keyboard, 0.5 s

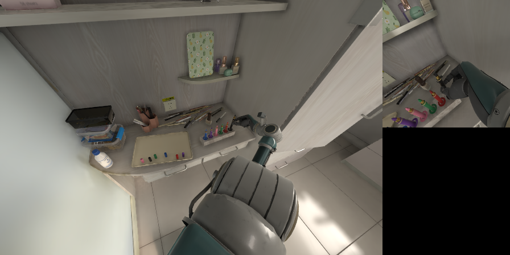R 260 546 545, -77 53 35, 41 0 91, 0, tips 15 37 125, 16 59 126, 7 44 67, -10 42 59, -21 41 54. Base. Head -53 47. Camera 657, 0 74 68, 100 0 0

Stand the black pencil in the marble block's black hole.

> a1 f7 w2 i1 l2
